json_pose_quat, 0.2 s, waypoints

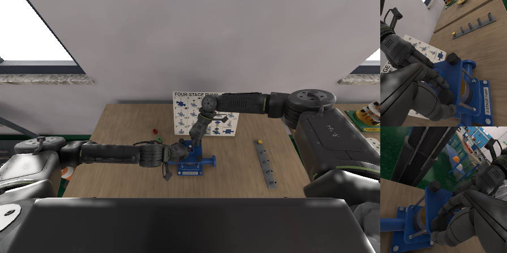R 400 -42 1025, 1 1 -100, -82 57 0, 29, tips 12 18 105, 20 59 105, 5 60 105, -9 33 55, -18 32 50. L 312 43 1023, -2 1 -100, -62 78 2, 28, tips 13 -19 104, 20 -60 105, 5 -59 106, -8 -33 54, -18 -33 50. Base. Head 0 57. Camera 123 1 1589, 54 0 -84, 0 -100 0
{"right": {"position": [0.400, -0.042, 1.025], "rotation": [0.005, -0.462, 0.887, 0.001], "gripper": 0.029, "thumb": [0.012, 0.018, 0.105], "index": [0.020, 0.059, 0.105], "middle": [0.005, 0.060, 0.105], "ring": [-0.009, 0.033, 0.055], "little": [-0.018, 0.032, 0.050]}, "left": {"position": [0.312, 0.043, 1.023], "rotation": [0.006, 0.331, -0.944, -0.009], "gripper": 0.028, "thumb": [0.013, -0.019, 0.104], "index": [0.020, -0.060, 0.105], "middle": [0.005, -0.059, 0.106], "ring": [-0.008, -0.033, 0.054], "little": [-0.018, -0.033, 0.050]}, "base": [0.000, 0.000, 0.000], "head": [0.000, 0.999]}

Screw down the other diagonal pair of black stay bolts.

{"right": {"position": [0.401, -0.042, 1.026], "rotation": [-0.002, -0.507, 0.862, 0.000], "gripper": 0.021, "thumb": [0.013, 0.023, 0.105], "index": [0.020, 0.055, 0.105], "middle": [0.005, 0.055, 0.105]}, "left": {"position": [0.315, 0.044, 1.025], "rotation": [0.001, 0.388, -0.922, -0.001], "gripper": 0.023, "thumb": [0.013, -0.022, 0.104], "index": [0.020, -0.055, 0.105], "middle": [0.005, -0.058, 0.106], "ring": [-0.009, -0.033, 0.055]}}
